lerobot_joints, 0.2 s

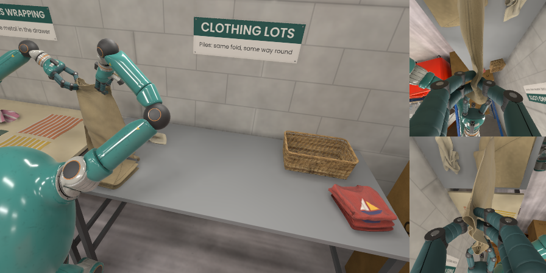R joints 153 80 -64 99 -56 93 71, 433 -131 442, 35 45 -82, -94 14 -32, 0, tips 0 -15 145, 12 1 146, -12 0 146. L joints 139 71 -60 93 -43 72 52, 455 20 441, 6 -80 -60, 96 -13 26, 0, tips 0 5 145, 12 -11 147, -12 -12 146. Torso joints 360. Base. Camera -439 -762 828, 84 17 -52, 22 -97 4
{"right_j1.pos": 153.0, "right_j2.pos": 79.8, "right_j3.pos": -64.4, "right_j4.pos": 98.9, "right_j5.pos": -56.0, "right_j6.pos": 92.7, "right_j7.pos": 71.3, "right_grip.pos": 0, "right_thumb_x.pos": 0.0, "right_thumb_y.pos": -15.3, "right_thumb_z.pos": 145.5, "right_index_x.pos": 11.5, "right_index_y.pos": 0.8, "right_index_z.pos": 146.5, "right_middle_x.pos": -11.5, "right_middle_y.pos": -0.3, "right_middle_z.pos": 146.2, "left_j1.pos": 139.2, "left_j2.pos": 71.2, "left_j3.pos": -60.1, "left_j4.pos": 92.7, "left_j5.pos": -42.5, "left_j6.pos": 71.6, "left_j7.pos": 52.0, "left_grip.pos": 0, "left_thumb_x.pos": 0.0, "left_thumb_y.pos": 4.9, "left_thumb_z.pos": 145.0, "left_index_x.pos": 11.5, "left_index_y.pos": -10.7, "left_index_z.pos": 147.2, "left_middle_x.pos": -11.5, "left_middle_y.pos": -11.6, "left_middle_z.pos": 146.2, "t1.pos": 359.8, "forward.pos": 0.0, "left.pos": 0.0, "turn_left.pos": 0.0}

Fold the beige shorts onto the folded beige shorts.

{"right_j1.pos": 153.1, "right_j2.pos": 81.4, "right_j3.pos": -63.3, "right_j4.pos": 103.2, "right_j5.pos": -52.6, "right_j6.pos": 92.6, "right_j7.pos": 75.7, "right_grip.pos": 0, "right_thumb_x.pos": 0.0, "right_thumb_y.pos": 11.8, "right_thumb_z.pos": 130.9, "right_index_x.pos": 11.5, "right_index_y.pos": -19.7, "right_index_z.pos": 134.4, "right_middle_x.pos": -11.5, "right_middle_y.pos": -20.2, "right_middle_z.pos": 134.6, "left_j1.pos": 139.7, "left_j2.pos": 73.8, "left_j3.pos": -59.9, "left_j4.pos": 98.4, "left_j5.pos": -41.6, "left_j6.pos": 71.7, "left_j7.pos": 56.8, "left_grip.pos": 0, "left_thumb_x.pos": 0.0, "left_thumb_y.pos": -20.1, "left_thumb_z.pos": 129.3, "left_index_x.pos": 11.5, "left_index_y.pos": 11.7, "left_index_z.pos": 136.3, "left_middle_x.pos": -11.5, "left_middle_y.pos": 8.5, "left_middle_z.pos": 136.8, "t1.pos": 359.9, "forward.pos": 0.0, "left.pos": -0.2, "turn_left.pos": 0.0}
